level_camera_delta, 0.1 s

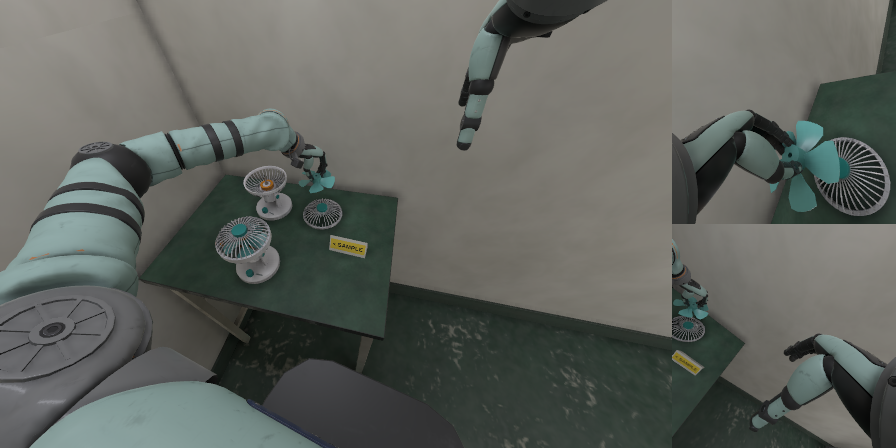R 140 127 253, 0 100 0, 37 0 93, 81, tips 13 -10 103, 18 89 104, 3 90 105. L -73 436 550, 0 100 1, -72 0 -70, 19, tips 12 -21 104, 19 -54 106, 3 -53 105. Base. Camera 594, -3 77 64, 100 4 0

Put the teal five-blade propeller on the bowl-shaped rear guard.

R500500500 L452485507500495500485t502479494i499514495m500506498 B500500500
